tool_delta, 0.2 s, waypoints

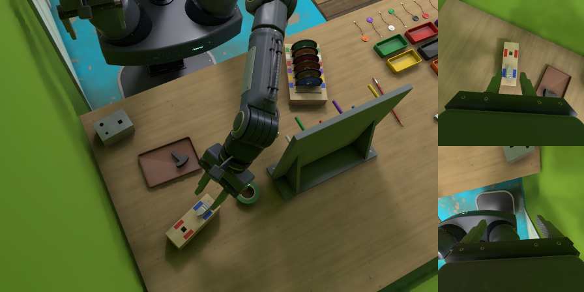R -259 743 625, 0 100 0, -95 0 -32, 110. L 16 829 228, -39 84 -39, -72 -1 70, 39. Camera 946, 5 92 39, 100 -5 0

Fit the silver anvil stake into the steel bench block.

R500500500 L497498517500501501500
